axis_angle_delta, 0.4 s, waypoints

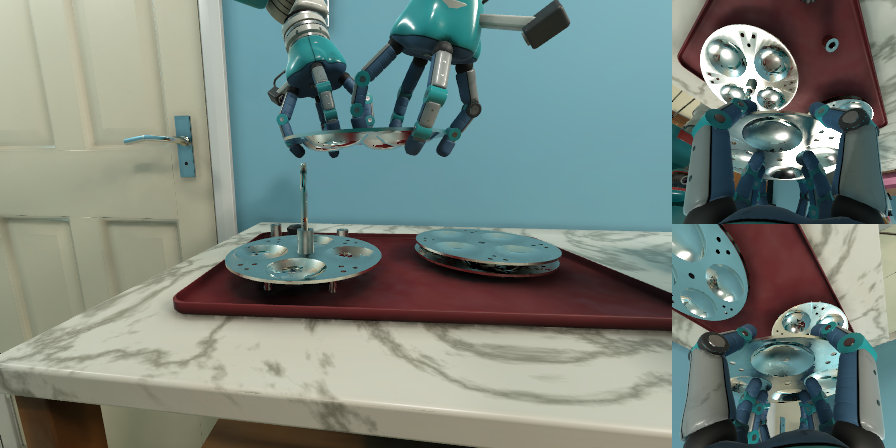R 495 87 173, 12 31 -94, -42 88 24, 79, tips 0 -46 123, 46 0 123, 0 46 123, -47 0 123. L 534 185 174, -12 -32 -94, 90 37 -24, 73, tips 0 44 123, 46 0 123, 0 -42 123, -41 0 123. Base. Head 22 11. Camera 166 34 141, 91 36 -20, 37 -93 0

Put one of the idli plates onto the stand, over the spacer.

right position: -4.5 5.5 0.5; rotation: 0.00 0.00 -1.00 7.5; gripper: 7.8; thumb: 0.0 0.2 0.0; index: -0.2 0.0 0.0; middle: 0.0 0.0 0.0; ring: 0.1 0.0 0.0
left position: -3.2 5.0 0.5; rotation: 0.02 0.05 -1.00 8.0; gripper: 7.2; thumb: 0.0 -0.2 0.0; index: -0.3 0.1 0.0; middle: 0.0 0.0 0.0; ring: 0.0 0.1 0.0
base: 0.0 0.0 0.0
